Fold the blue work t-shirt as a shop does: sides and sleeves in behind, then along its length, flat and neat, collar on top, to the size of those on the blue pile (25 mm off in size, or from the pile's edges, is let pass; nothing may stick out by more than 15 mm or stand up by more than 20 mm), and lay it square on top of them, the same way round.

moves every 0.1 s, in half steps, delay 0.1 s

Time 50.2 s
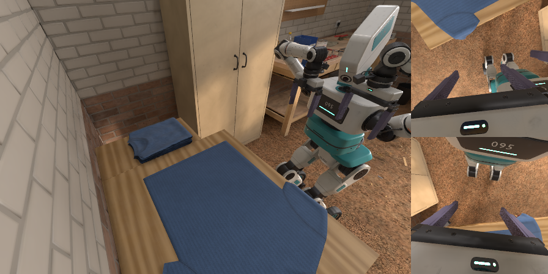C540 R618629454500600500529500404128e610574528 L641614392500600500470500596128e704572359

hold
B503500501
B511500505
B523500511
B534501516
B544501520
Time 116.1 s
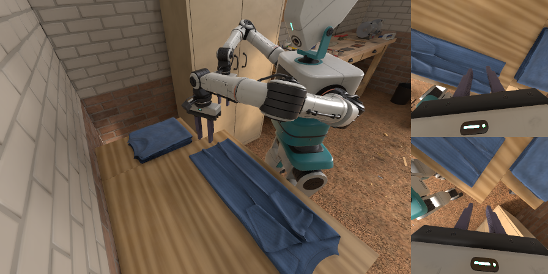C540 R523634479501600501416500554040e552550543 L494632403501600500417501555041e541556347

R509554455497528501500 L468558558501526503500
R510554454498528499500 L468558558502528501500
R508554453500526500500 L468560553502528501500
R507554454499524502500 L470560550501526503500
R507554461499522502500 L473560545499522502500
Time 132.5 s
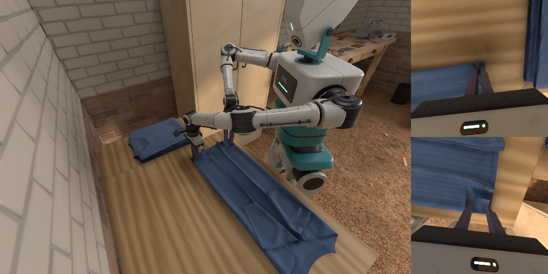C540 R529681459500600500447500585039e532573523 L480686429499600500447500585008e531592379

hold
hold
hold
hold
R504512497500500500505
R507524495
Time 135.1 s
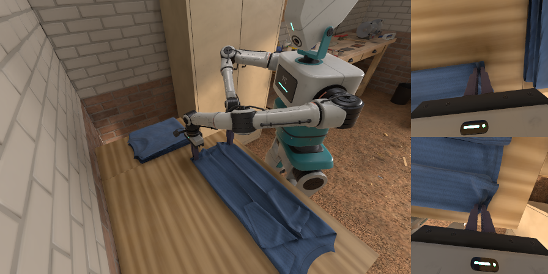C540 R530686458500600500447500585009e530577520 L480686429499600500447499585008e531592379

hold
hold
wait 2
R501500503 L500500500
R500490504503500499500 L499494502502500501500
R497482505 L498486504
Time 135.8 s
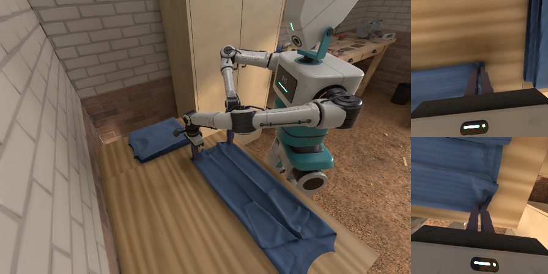C540 R530686458499600500447500585007e531576521 L480685429500600500447500585008e531592379

R495476504504502502500 L497476505504498502500
R495472506505502503500e502472496 L495470509505498503500
R495468509507500504500 L494468508505500503500
R494464512507500504500 L495464511507502504500e497474487
R491460513509500505500 L493460514509500505500e498470486
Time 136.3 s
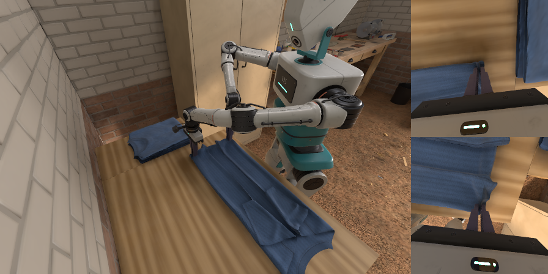C540 R529677461497600505447494585007e532569521 L478677431496600505447494585008e530586375

R492458516509500505500 L490458515509500505500
R489458517510500507500 L489456517511500505500
R487456520512500508500 L487454520512500506500
R486454524512500506500 L486454524512500506500
R484454528514500507500 L484454528513500509500
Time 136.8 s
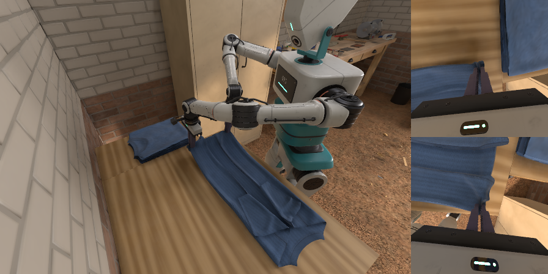C540 R526666465491599514448484584007e533562521 L476666435491599514448483584008e530581372

R480454530516500508500 L482454531513500509500
R478454534517500511500 L478454534515500510500
R477454536517500511500 L477454536517500511500
R476456537518500509500e513464496 L476456537518500509500
R476458539518500509500e514466494 L476458539518500509500
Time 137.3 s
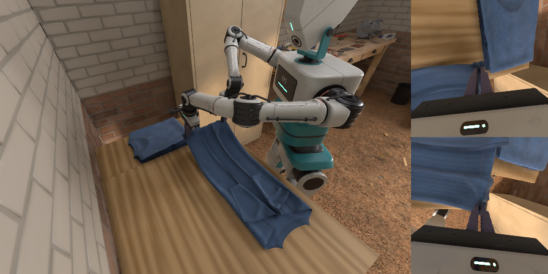C540 R520652475482594529450466579007e537551520 L469652445482594529450466580008e531576370

R476460539517500511500 L476460539517500511500
R477462540517500511500 L476462539517500511500
R477464540517502511500 L476464537517500511500
R476468537518502509500 L476468537515500510500
R477470536516500508500 L476470537515500510500
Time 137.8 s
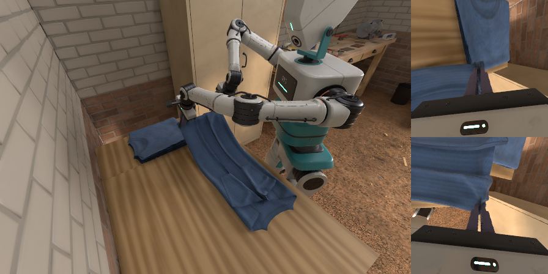C540 R514643485474587542454451574007e541546521 L463642455474587542454451574007e531576370

R477472536513500509500 L479474537515500510500
R480476535513500509500 L479476532513500509500
R479478532513500509500 L479478532512500508500
R481480528512500506500 L482482531512500508500
R484484528511500505500 L484484528510500507500
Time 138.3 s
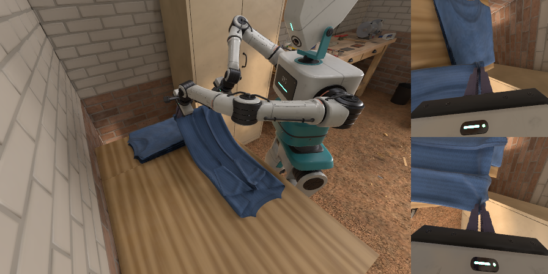C540 R508636494468579552458439567007e543542521 L458636464468579552458439567007e530577373

R486486524510500507500 L485486521509500505500
R488488519508500506500 L488488519509500505500
R491492513507500504500 L492492516
R492494512 L492494512504500505500
Re500506509 L495496506
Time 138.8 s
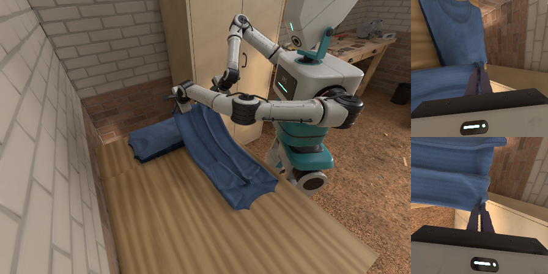C540 R505633499464574558461432562007e544541521 L454632470464574557461432563007e530579376

hold
R500500500502500501500
hold
hold
hold
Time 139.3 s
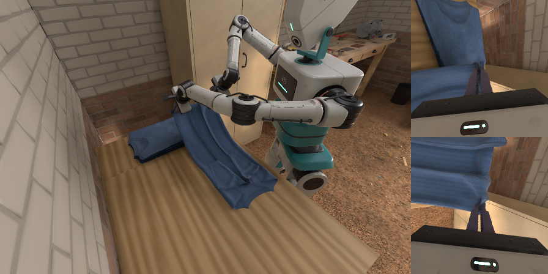C540 R504632500464573558461432562007e544542522 L454632470464573558462432562007e530579376

hold
L498500499
hold
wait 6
R507490490496500498500 L507490490497500496500
R515482479495500497500 L514480478496500495500
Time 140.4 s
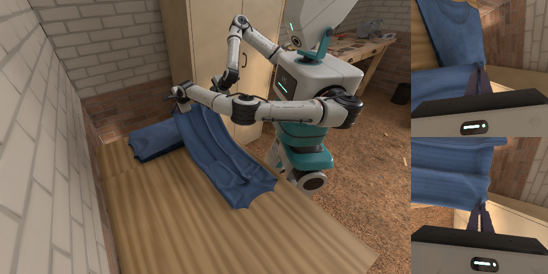C540 R504632500464573558461432562007e544542522 L454632470464573558462432562007e530579376

R519478472493500496500 L517476471493500496500
R520476470493500496500 L520478470491500495500
R520476470494500495500 L521476468492500494500
R523476467492500494500 L523476467492500494500
R525476464490500493500 L525476464490500493500e506466479
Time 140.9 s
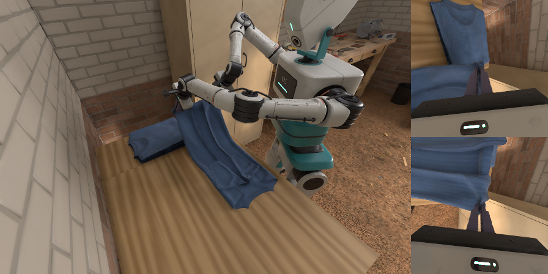C540 R510626492467579553458438566007e546538522 L459626462467579553458438567007e531572369

R525476464489500495500 L526476462489500495500e506466479
R526478462489500495500 L527478460488500494500e509468478
R528480458488500492500 L529482456487500491500
R528482454487500491500 L530482455487500491500
R529486452485500490500 L531484453487500491500
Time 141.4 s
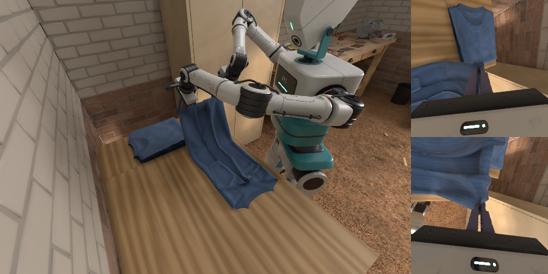C540 R517620482472585545455447572007e548536521 L466620452472585544455447572007e533564364

R532488451483500489500 L533486449483500489500
R533488452481502488500 L533488447481500488500
R534488450481502488500 L535488448480500487500
R533488447481500488500e502498496 L536490447480500486500
R534492446481500488500e502498496 L537492445480500486500
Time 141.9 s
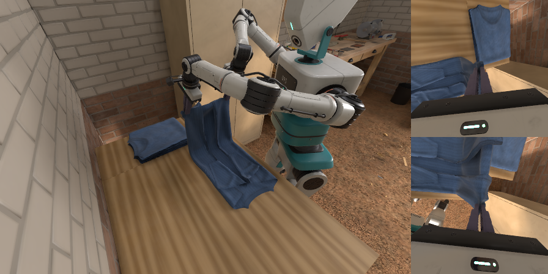C540 R526616467482594529450466580006e548535520 L476616437482594529450466580007e536557359

R535494444481500488500e498500495 L538494443481500488500
R537496445483500489500 L538496443485500490500
R537502445487500491500 L536502442487500491500
R536512442490500493500 L536512442488500492500
R536522442490500493500 L536522442490500493500e515494461
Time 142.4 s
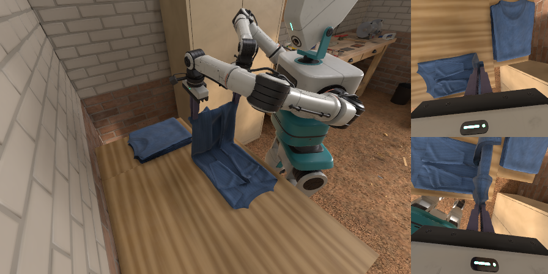C540 R535615453490598516448482583006e547535516 L485615423490598516448481583007e539554353

R536532442489500495500 L536534442491500495500
R537542445491500495500 L538540443491500495500
R535550444493500496500 L538548443494500495500
R535554444493500496500 L535554444494500495500
R534558446493500496500 L534558443494500495500
